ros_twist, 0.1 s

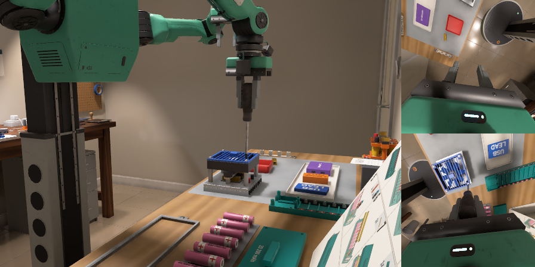R 591 18 247, -1 0 -100, 100 -10 -1, 29. L 404 337 441, 0 -1 -100, -96 -28 0, 45. Base. Camera 877 -852 309, -43 89 -15, 90 44 -1

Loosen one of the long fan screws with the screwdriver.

right_twist: {linear: {x: 0.000, y: -0.004, z: -0.035}, angular: {x: 0.00, y: 0.01, z: 0.17}}
right_gripper: {position: 0.000}
left_twist: {linear: {x: 0.000, y: 0.000, z: 0.000}, angular: {x: 0.00, y: 0.00, z: 0.00}}
left_gripper: {position: 0.045}
cmd_vel: {linear: {x: 0.000, y: 0.000}, angular: {z: 0.00}}
